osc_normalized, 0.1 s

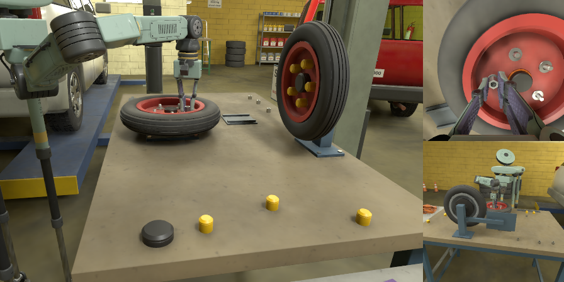R 677 118 98, 0 0 -100, -100 -6 0, 16. Base. Camera 885 -872 357, -12 93 -35, 99 14 3

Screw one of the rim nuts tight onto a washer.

[0.000, 0.000, 0.000, 0.000, 0.000, -0.008, 0.47, 0.000, 0.000, 0.000]
